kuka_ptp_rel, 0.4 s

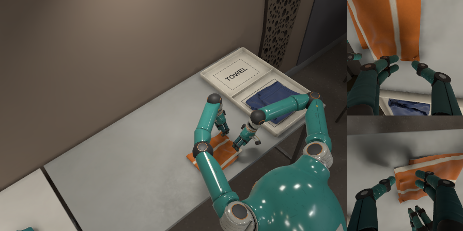R joints 93 72 -59 130 86 -78 -11, 426 -126 867, 14 24 -96, -3 97 23, 41, tips 0 -29 145, 12 29 147, -12 29 147. L joints 119 15 -71 45 -81 93 51, 556 -104 880, -16 -11 -98, 98 -9 -15, 27, tips 0 22 145, 12 -21 147, -12 -21 147. Torso joints 385. Base. Camera -257 657 2367, 55 -32 -77, -57 -82 -7

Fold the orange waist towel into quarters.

R: PTP_REL {A1 1.50, A2 -2.19, A3 -0.87, A4 -1.07, A5 -0.09, A6 -2.46, A7 1.54}
R: GRIP(35.0)
R: SET_thumb({thumb_x 0.0, thumb_y 1.2, thumb_z 0.6})
R: SET_index({index_x 0.0, index_y -2.1, index_z 0.1})
R: SET_middle({middle_x 0.0, middle_y -2.1, middle_z 0.1})
L: PTP_REL {A1 0.93, A2 -2.72, A3 -1.11, A4 -3.69, A5 -1.46, A6 1.29, A7 -16.78}
L: GRIP(30.2)
L: SET_thumb({thumb_x 0.0, thumb_y 1.6, thumb_z 0.0})
L: SET_index({index_x 0.0, index_y -1.8, index_z 0.0})
L: SET_middle({middle_x 0.0, middle_y -1.2, middle_z 0.0})
